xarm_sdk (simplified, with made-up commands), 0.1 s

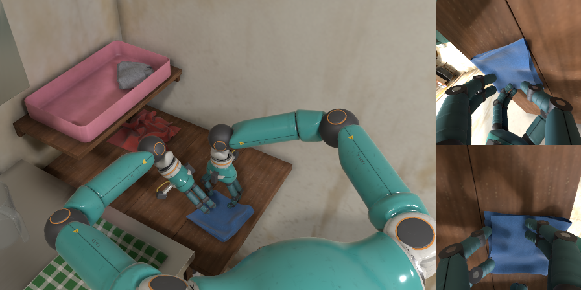R 519 -1 845, -2 -1 -100, -73 -69 2, 56, tips 0 -37 146, 12 35 146, -12 36 147. L 486 56 879, -23 -55 -80, 94 8 -32, 40, tips 0 29 146, 12 -28 147, -12 -28 147. Base. Camera -289 255 1848, 70 -21 -68, -27 -96 2
right.set_servo_cartesian([518.9, -0.7, 845.3, 178.8, 0.4, -46.5])
right.set_gripper_position(377)
right.move_thumb(0.0, -37.5, 145.6)
right.move_index(11.5, 35.5, 146.3)
right.move_middle(-11.5, 35.7, 146.7)
left.set_servo_cartesian([485.5, 55.9, 879.2, -158.3, 30.1, 106.0])
left.set_gripper_position(271)
left.move_thumb(0.0, 29.4, 145.6)
left.move_index(11.5, -28.0, 146.5)
left.move_middle(-11.5, -27.9, 146.6)
base.move(0.0, 0.0, 0.0)

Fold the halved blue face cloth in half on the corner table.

right.set_servo_cartesian([518.9, -0.7, 837.2, 178.7, 0.4, -46.5])
right.set_gripper_position(380)
right.move_thumb(0.0, -37.7, 145.7)
right.move_index(11.5, 35.9, 146.3)
right.move_middle(-11.5, 36.0, 146.7)
left.set_gripper_position(273)
left.move_thumb(0.0, 28.9, 144.9)
left.move_index(11.5, -27.8, 147.1)
left.move_middle(-11.5, -27.7, 147.2)
base.move(0.1, -0.1, 0.0)
